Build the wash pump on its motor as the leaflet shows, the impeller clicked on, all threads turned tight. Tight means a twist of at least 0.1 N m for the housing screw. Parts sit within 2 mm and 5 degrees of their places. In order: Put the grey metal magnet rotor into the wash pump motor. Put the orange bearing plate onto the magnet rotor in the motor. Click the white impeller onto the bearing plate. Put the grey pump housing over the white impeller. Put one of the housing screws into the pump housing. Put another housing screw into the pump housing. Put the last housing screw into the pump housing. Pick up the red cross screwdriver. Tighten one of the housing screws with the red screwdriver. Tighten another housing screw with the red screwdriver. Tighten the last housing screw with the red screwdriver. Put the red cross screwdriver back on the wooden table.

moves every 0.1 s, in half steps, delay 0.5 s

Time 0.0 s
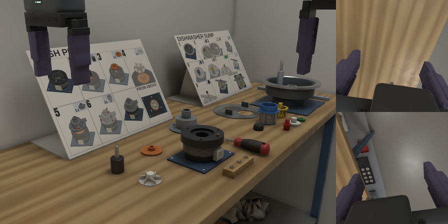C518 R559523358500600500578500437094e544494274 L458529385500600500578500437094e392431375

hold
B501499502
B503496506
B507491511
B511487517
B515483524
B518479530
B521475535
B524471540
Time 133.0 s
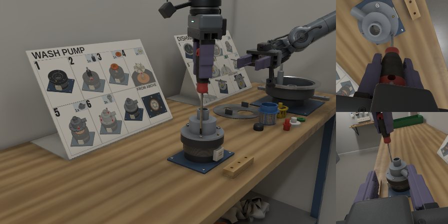C518 R558540487436506423423500564046e670490519 L521538436500600500531500405033e489442376

L500506500500590500500e510480506
L500506500500610500500
L500506500500614500500
L499506498500614500500
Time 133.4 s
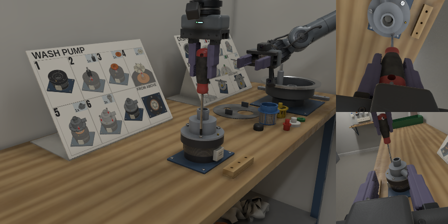C518 R558540487436506423423500564046e670490519 L522539436500600500585500448033e489443376

L499506498500616500500
L500506500500616500500
L500506500500614500500
L500506500500614500500
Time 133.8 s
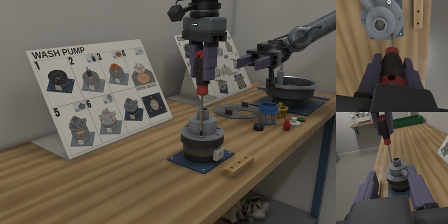C518 R558540487436506423423500564046e670490519 L521539436500600500546499411033e490440376

L500506500501616502500e515476508
L502506499501616502500
L499506498501614502500
L499506498500614500500e515478508
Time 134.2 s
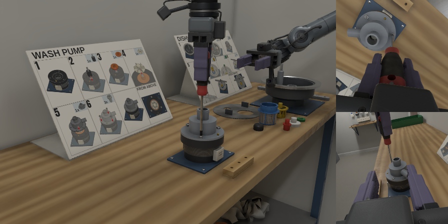C518 R558540487436506423423500564046e670490519 L521540436501600499453500412033e492436377

L500506500500616500500
L502506499501616502500
L501506498502614501500e521478509
L499506498502614501500
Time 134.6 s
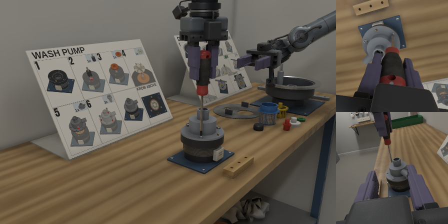C518 R558540487436506423423500564046e670490519 L521540437501600499403500478033e495432378

L499506498500616500500e508492506
L500506500501616502500e502500506
L500506500501614502500
L499506498502614499500
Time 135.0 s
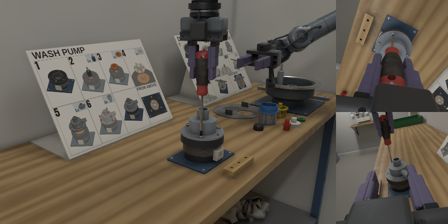C518 R558540487436506423423500564046e670490519 L522540437501600499414501550033e497428380

L499506498502608499500
L500506500501568502500
L502506499501524502500
L500506500
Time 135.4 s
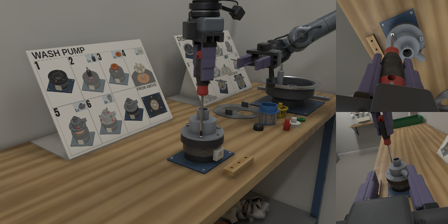C518 R558540487436506423423500564046e670490519 L522540436500600499492501600033e501424381

hold
L500504500
L500496500
L500490500502494499500
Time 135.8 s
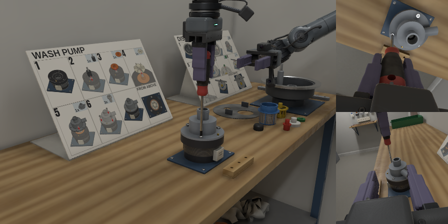C518 R558540487436506423423500564046e670490519 L522540436500600499551501586033e503422381

L498490501500454500500e496500493
L498496501500410500500e490510494
L501500502500392500500
L501500502500388500500
